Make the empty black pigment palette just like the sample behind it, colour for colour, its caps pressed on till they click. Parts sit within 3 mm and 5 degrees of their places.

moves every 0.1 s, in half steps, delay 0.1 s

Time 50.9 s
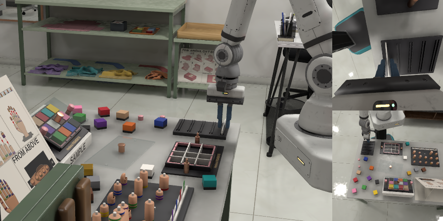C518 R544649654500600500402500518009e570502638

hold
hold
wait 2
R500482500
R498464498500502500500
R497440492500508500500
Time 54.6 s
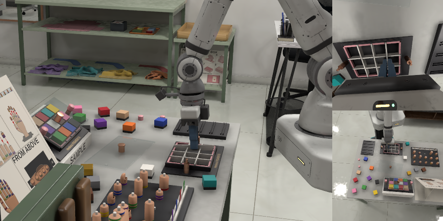C518 R520649610508600499518499598002e555506611

R498510500502500514500
R498506500501500510500
R500504500501500506500
hold
hold
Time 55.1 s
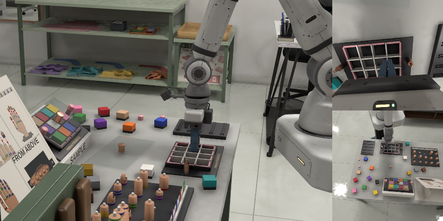C518 R520650610500600500518500598002e555505610

R500500500500500500511
hold
hold
hold
hold
hold
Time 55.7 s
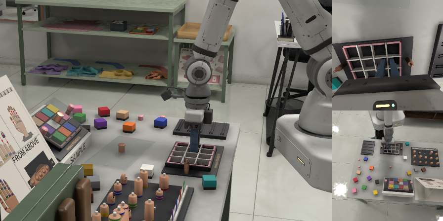C518 R520650609499600500518500598013e555505610

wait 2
R500486500
R498470502
R489448507
R476438517500502500533
R452442534500502502500
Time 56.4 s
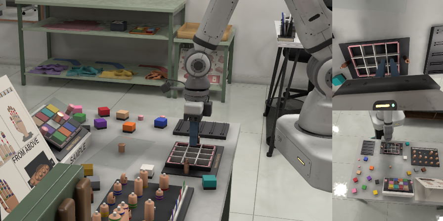C518 R519643610499600500518500598013e560502611

R429456549500504502500
R405476562500504502500
R391492569502504502500
R388500576502504504500
R386500576502506504500
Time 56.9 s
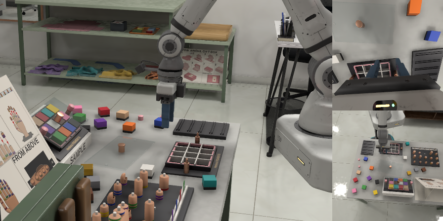C518 R498636624498600501522499598046e559503616

R386500576501506506500
R386500576501506506500
R388500576
R388498576502504504500
R386500574502506504500
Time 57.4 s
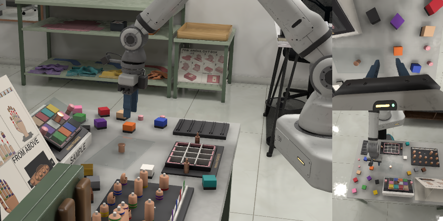C518 R469636643495600501526500597046e544516625

R386500574501506506500
R386506574501504506500
R388512574501504506500
R397522567502504504500
R412528559502504504500
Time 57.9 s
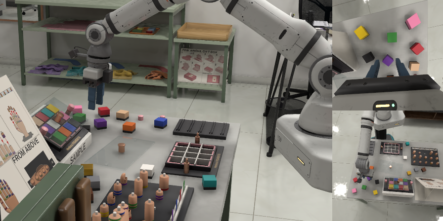C518 R441637661492600502530500595046e528536635

R436526542
R459518527500502504500
R481508512
hold
hold
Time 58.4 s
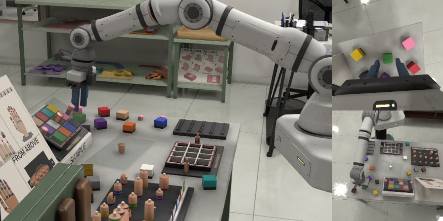C518 R429642669490599503532500595046e520556640

hold
R498508500
R498518500
R500530500
R500532500500502500492
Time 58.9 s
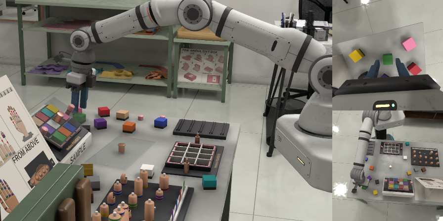C518 R429644669490599503532500595046e519557640

R502526500
R500516500
hold
hold
R500500500500500500462
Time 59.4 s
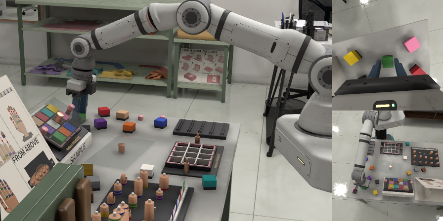C518 R429649669490599503533500595038e518559641

hold
hold
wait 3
R500484500
R502464500
R511440491500504500500
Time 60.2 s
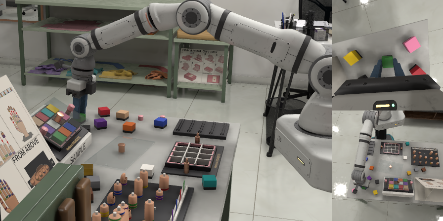C518 R429648669490599503533500595030e519559641

R524428479500510500500
R545432458500520500500
R568448442500528500500
R590474423500538498500
R600490412500542498500
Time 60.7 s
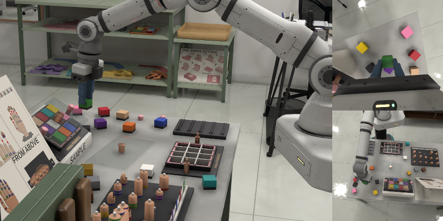C518 R435635663490599504541500591030e526540635

R606500407500546498500
R606500407500546498500
R608500407500546498500
R606500407500546498500
R606500405500546498500
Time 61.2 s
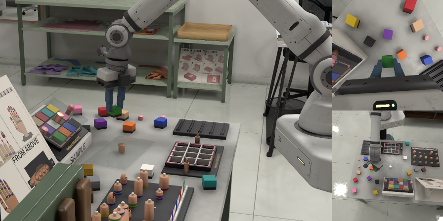C518 R463633639493599508574500567030e541518623

R606500405500546498500
R606500405500546500500
R606500407500546500500
R606500407500546498500
R606502407500546498500
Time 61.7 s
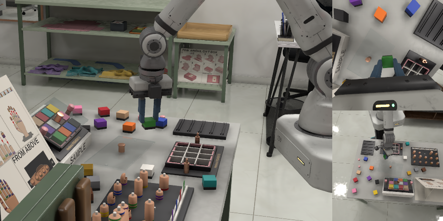C518 R490633616496599510594501533030e555505611

R606506405500546498500
R604512405500544500500
R595524414500540500500
R582532426498536500500
R560532447498526498500
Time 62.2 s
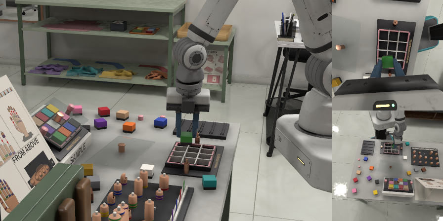C518 R516635594500599512600501496030e567500600

R536522466498518498500
R516512482
hold
hold
hold
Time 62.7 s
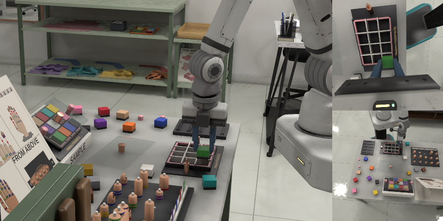C518 R525640586502599510598500482030e567500596

hold
hold
R500508500
R500516500
R500518500
R498514500
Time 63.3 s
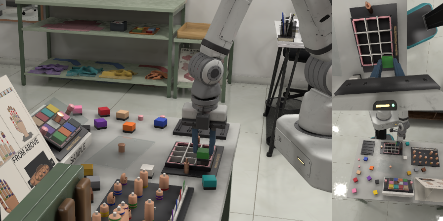C518 R525641586502599510598500482030e565501595

R498510502
R496510504
R498510502
R500512500
R502516498
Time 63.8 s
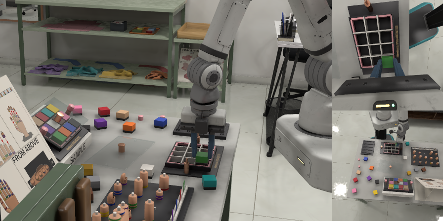C518 R524645586502599510598500482030e562503594

R502516500
R500510500
hold
hold
hold
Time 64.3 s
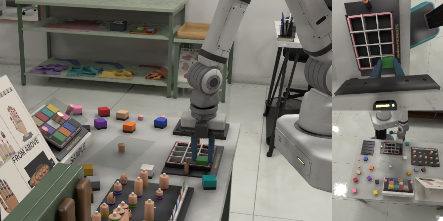C518 R524647586502599510598500482030e560504593

R500500500500500500510
R500500500500500500506
hold
hold
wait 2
R502488500
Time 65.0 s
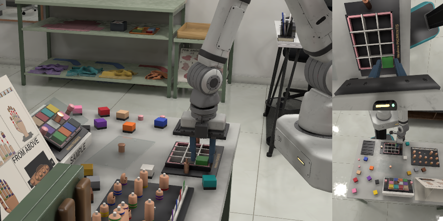C518 R524647586502599510598500482036e560504593

R500476502
R493458511
R481450524498502500510
R461454547
R444466571496504500500
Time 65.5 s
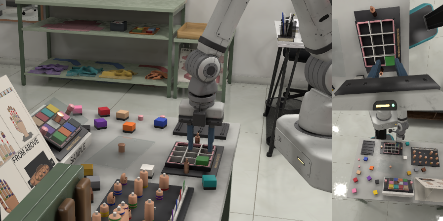C518 R522639589502600509598500481044e565501597

R426482593496504500500
R416492605496506502500
R410500609496506502500
R410500611496506502500
R411500613496504502500
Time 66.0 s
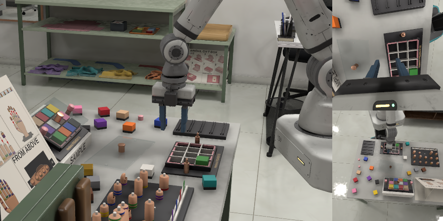C518 R502636613501600505597500477046e560503609

R412500611496504502500
R410506611496506500500
R412514609496506500500
R419524600496504502500
R430530587498504502500
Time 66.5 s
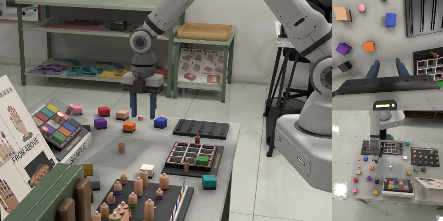C518 R480637640501600501596499473046e547512624

R449528562498502502500
R468520540
R486510518
hold
hold
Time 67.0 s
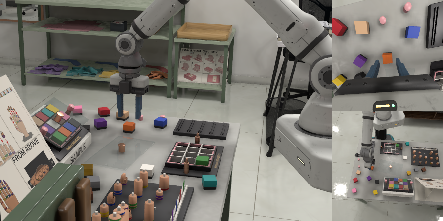C518 R471642652500600500596500471046e538522632

R500500498
R500498498500502500500
hold
R500500500
R500506500
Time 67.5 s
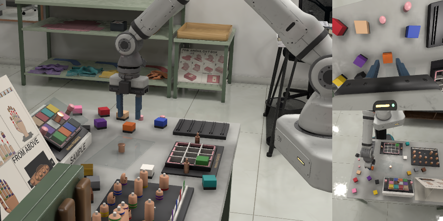C518 R471642651500600500596500471046e538522632

R500514500
R500522498500502500500
R500528498
R500526498500502500492
R500518500
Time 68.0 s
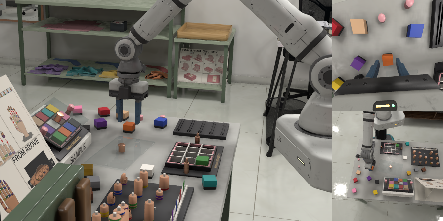C518 R471647651500600500595500470046e536524633

R500510500
hold
hold
R500498500500500500462
hold
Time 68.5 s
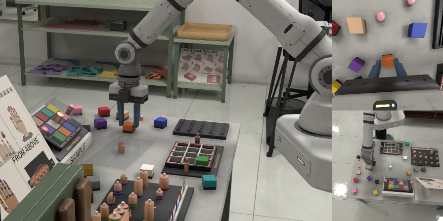C518 R470649651500600500595500469034e535526633

hold
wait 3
R500484500
R502466500
R509440491
R522430479500498500500
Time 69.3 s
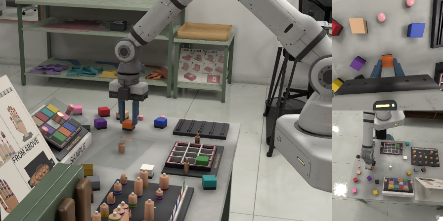C518 R470646651500600500595500469030e537524632

R541432457502496500500
R561450438504496500500
R577474418504494498500
R586490409504494498500
R591500405502494498500
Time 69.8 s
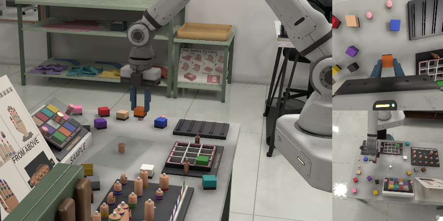C518 R482632640500600502596501472030e549511624

R593500402502494498500
R593500404502494498500
R593502404504494498500
R593506404504494498500
R591514405
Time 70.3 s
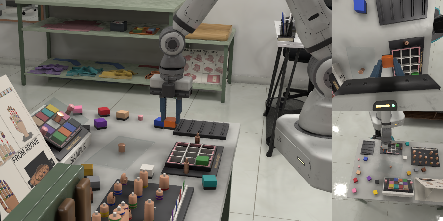C518 R505633616501600505597500477030e563501612

R582524412502496500500
R570534425502496500500
R550530446502496498500
R532522466
R514510484
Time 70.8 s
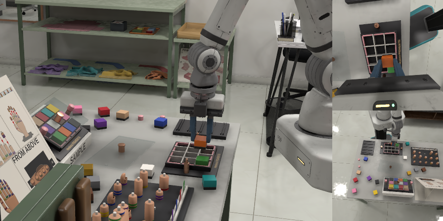C518 R524638596501600508598500481030e568499602

R505504493
R500500498
hold
hold
R500508500
R500516498500498502500
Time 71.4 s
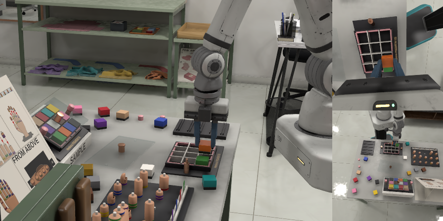C518 R526640594502600508598500481030e568499601

R500520498
R500516498
R498510500
R496508498498500500500
R498512498494500501500
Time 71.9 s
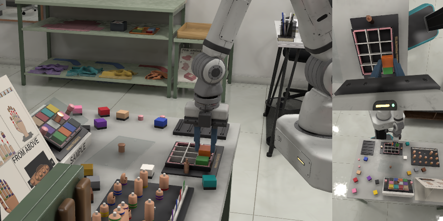C518 R526644594501600508598500482030e565501599

R500516500490500501500
R500518502488500501500
R500516500490500501500
R500510500
R502502500498500500500
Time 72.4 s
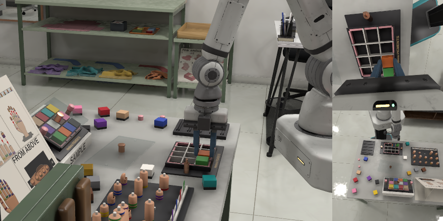C518 R526647594500600500598500482030e561502601

hold
hold
hold
R500502500500500500510
R500502500500500500506
hold
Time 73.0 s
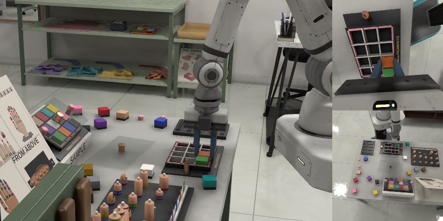C518 R526647594500600500598500482030e561502601

R500500500
hold
hold
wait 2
R500488500
R500474502
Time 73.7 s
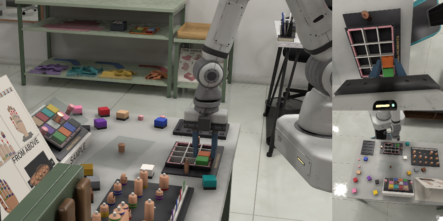C518 R526648594500600500598500482036e561503601

R495458511
R489450525500502500510
R478454551500506500500
R469464576500508500500
R457480598500510500500
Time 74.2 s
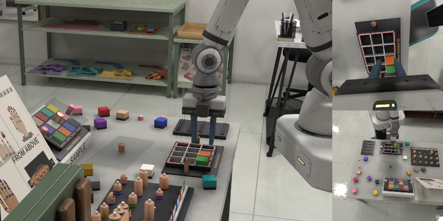C518 R524638599500600500598500480038e569498606

R451492611500510500500
R447500617502510500500
R448502619502510500500
R450500619502510500500
R450500619502512500500
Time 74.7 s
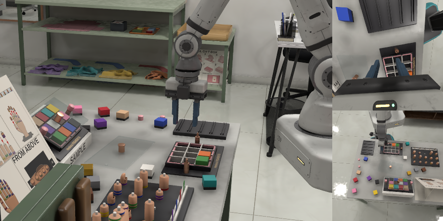C518 R512636625500600499596500472046e564500618

R449506617502512500500
R449514615502510500500
R452524606500508502500
R459530593500508502500
R470526568502508500500
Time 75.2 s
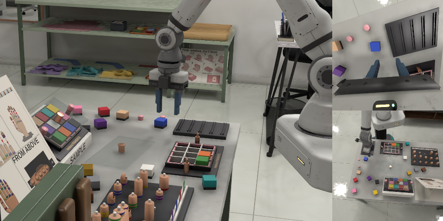C518 R499638654500600499593500464046e555508632

R481518543
R490510517
R497504506
R500500500500500502500
hold
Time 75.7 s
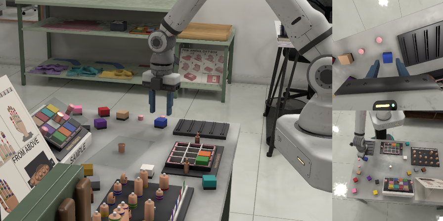C518 R495642664500600500592500461046e551513638

hold
R500510500
R500520500
R500528500
R500528500500502500492
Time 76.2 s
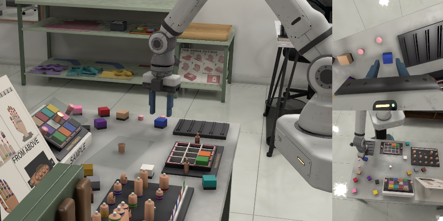C518 R495644664500600500592500461046e550514639

R500522500
R500514500
R500506500
R500502500
hold
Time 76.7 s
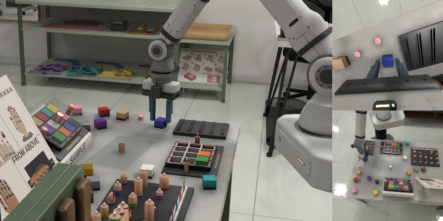C518 R495649664500600500592500460039e547517640

R500500500500500500462
hold
hold
hold
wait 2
R500484500
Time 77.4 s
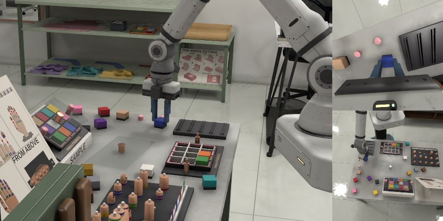C518 R495649664500600500592500460030e547517640

R502464498
R507440487500498500500
R517430472502496500500
R530436446502494500500
R543452420502492498500
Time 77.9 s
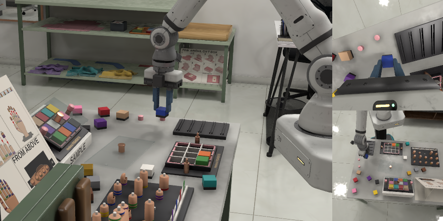C518 R497637660499600501592501461030e553511636

R555474399504490498500
R561490384504488498500
R566500377504486498500
R566502377502486498500
R566506377502486498500
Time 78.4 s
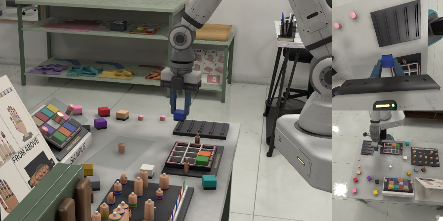C518 R511633634500600504596501471030e565500621

R564514380502488498500
R559526388504488498500
R551534403502490500500
R536532431502492500500
R523522457
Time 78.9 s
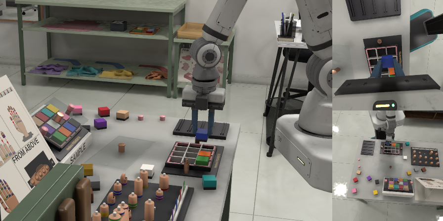C518 R526638607501600507598501481030e571497608

R510512479
hold
hold
hold
R500508500
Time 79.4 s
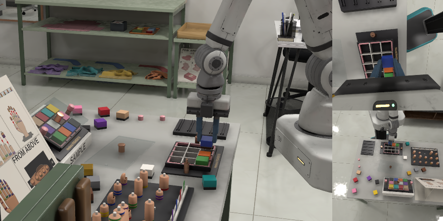C518 R528640603501600507598501482030e569498605

R502516498
R502518498
R500514500
R498510500
R496510498
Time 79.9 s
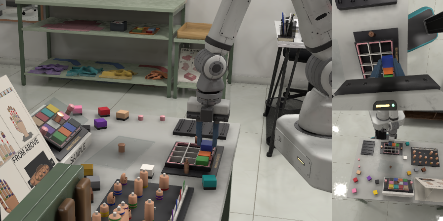C518 R528643603501600507598500482030e566500604

R498512498494498501500
R500516500490498501500
R500518500488500503500
R500516500490500501500
R500510500494500501500
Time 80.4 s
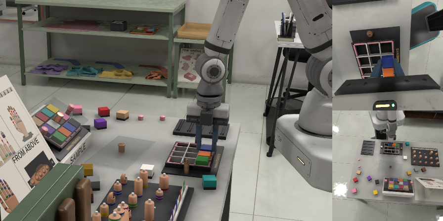C518 R528647603500600502598501482030e562501606

hold
hold
R500502500500500500510
R500502500500500500506
hold
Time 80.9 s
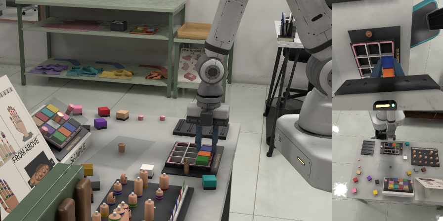C518 R528647603500600500598500482031e561502606

hold
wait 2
R500488500
R498474500
R489458505
R473450511500498500510
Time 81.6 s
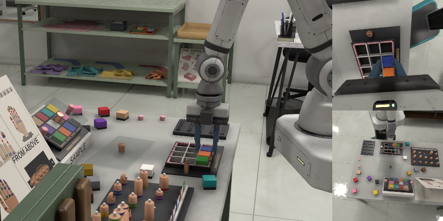C518 R528646603500600500598500482036e564501607

R443452525500494500500
R416464536500492500500
R393482547500490500500
R379494552500490500500
R374498555500490500500
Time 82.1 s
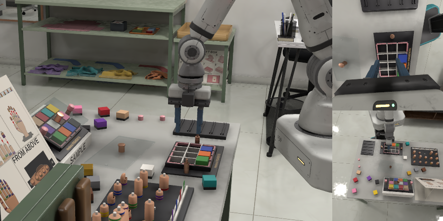C518 R512636609500600500599500487046e565500610

R372500557500490500500
R370500558500488500500
R370500558500488502500
R372498555500488502500
R372500555502490502500
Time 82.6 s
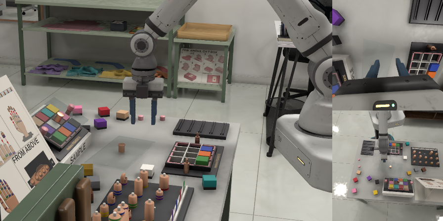C518 R480636623500600499600500496046e546512617

R372504555502490502500
R374512555500490502500
R385522552500490502500
R400530544500490500500
R427530531
